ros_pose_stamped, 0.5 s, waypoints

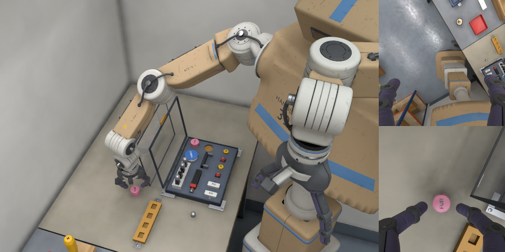R 331 -486 53, -14 -19 -97, -80 60 0, 44, tips 0 -30 146, 0 30 146. L 378 143 666, 2 0 -100, 0 -100 0, 126, tips 0 75 146, 0 -74 147. Base. Camera 766 337 1275, -46 -53 -71, -75 66 -1
right_pose: {position: {x: 0.3309, y: -0.4859, z: 0.0533}, orientation: {x: 0.443, y: -0.888, z: 0.055, w: 0.105}}
right_gripper: {position: 0.0436}
right_thumb: {thumb_x: 0.0000, thumb_y: -0.0304, thumb_z: 0.1462}
right_index: {index_x: 0.0000, index_y: 0.0298, index_z: 0.1465}
left_pose: {position: {x: 0.3778, y: 0.1428, z: 0.6662}, orientation: {x: 1.000, y: 0.000, z: 0.009, w: 0.002}}
left_gripper: {position: 0.1261}
left_thumb: {thumb_x: 0.0000, thumb_y: 0.0745, thumb_z: 0.1460}
left_index: {index_x: 0.0000, index_y: -0.0741, index_z: 0.1465}
base: {forward: 0.0000, left: 0.0000, turn_left: 0.000}

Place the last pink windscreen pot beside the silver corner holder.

right_pose: {position: {x: 0.3305, y: -0.4876, z: 0.0306}, orientation: {x: 0.447, y: -0.886, z: 0.056, w: 0.109}}
right_gripper: {position: 0.0475}
right_thumb: {thumb_x: 0.0000, thumb_y: -0.0324, thumb_z: 0.1462}
right_index: {index_x: 0.0000, index_y: 0.0318, index_z: 0.1465}
left_pose: {position: {x: 0.3779, y: 0.1429, z: 0.6661}, orientation: {x: 1.000, y: 0.000, z: 0.009, w: 0.002}}
